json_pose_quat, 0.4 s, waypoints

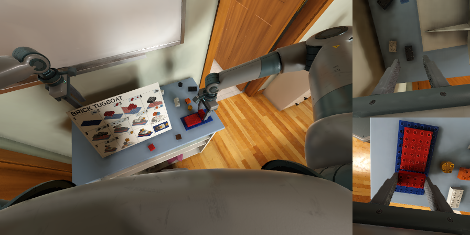R 508 -201 55, 0 0 -100, 95 30 0, 62. L 537 445 188, 1 -1 -100, -95 -31 0, 56. Base. Head -5 61. Camera 121 -4 724, 49 -4 -87, -9 -100 0
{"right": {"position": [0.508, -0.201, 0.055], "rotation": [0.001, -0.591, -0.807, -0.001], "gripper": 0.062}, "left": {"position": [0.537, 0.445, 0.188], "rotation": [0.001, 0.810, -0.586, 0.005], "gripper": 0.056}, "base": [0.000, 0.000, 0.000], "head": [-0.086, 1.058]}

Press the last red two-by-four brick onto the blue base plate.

{"right": {"position": [0.508, -0.202, 0.055], "rotation": [0.002, -0.591, -0.807, -0.001], "gripper": 0.052}, "left": {"position": [0.539, 0.471, 0.049], "rotation": [0.002, 0.806, -0.592, 0.001]}}
